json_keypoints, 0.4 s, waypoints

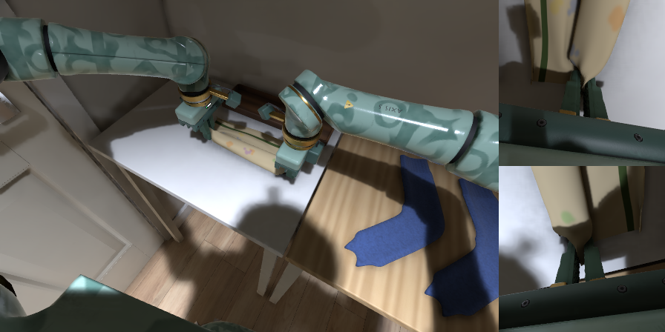R 506 30 814, 8 -2 -100, 98 -20 8, 8. L 551 262 814, 9 -2 -100, -98 20 -9, 6. Base. Head 19 54. Camera 182 24 1256, 56 19 -81, 33 -95 0
{"right": {"points": [495.9, 32.5, 933.6, 491.9, 33.0, 812.9, 519.4, 27.4, 815.2]}, "left": {"points": [540.7, 265.0, 933.7, 538.5, 264.7, 813.0, 564.1, 259.5, 815.5]}, "base": [0.0, 0.0, 0.000], "head": [0.333, 0.943]}

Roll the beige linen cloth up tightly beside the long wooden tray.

{"right": {"points": [500.8, 31.8, 956.1, 497.8, 31.8, 835.4, 524.2, 26.5, 837.7]}, "left": {"points": [544.8, 264.7, 956.6, 543.3, 264.1, 835.9, 568.7, 258.9, 838.4]}, "base": [0.1, 0.0, 0.000]}
